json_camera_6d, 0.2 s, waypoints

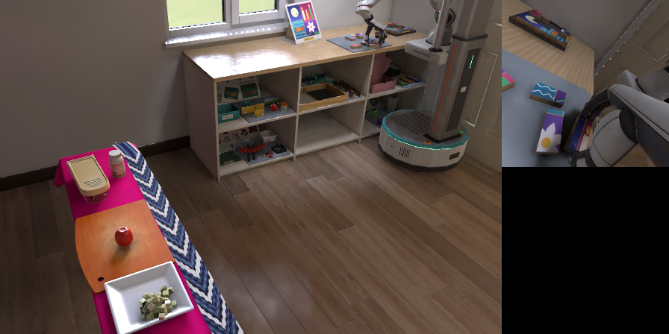R 907 -919 3201, -1 84 55, 98 -11 19, 75, tips 21 19 177, 34 115 178, 9 115 178, -14 57 89, -30 56 80. Base. Camera 1005, 1 -84 -54
{"arm": {"position": [0.907, -0.919, 3.201], "rotation": [-0.219, -0.534, 0.817, 0.976, -0.114, 0.187], "gripper": 0.075, "thumb": [0.021, 0.019, 0.177], "index": [0.034, 0.115, 0.178], "middle": [0.009, 0.115, 0.178], "ring": [-0.014, 0.057, 0.089], "little": [-0.030, 0.056, 0.080]}, "base": [0.000, 0.000, 0.000]}

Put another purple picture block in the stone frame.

{"arm": {"position": [0.908, -0.930, 3.193], "rotation": [-0.219, -0.534, 0.817, 0.976, -0.115, 0.187], "gripper": 0.060, "thumb": [0.022, 0.029, 0.176], "index": [0.033, 0.109, 0.178], "middle": [0.009, 0.109, 0.177], "ring": [-0.014, 0.058, 0.085], "little": [-0.029, 0.057, 0.077]}, "base": [0.000, 0.000, 0.000]}
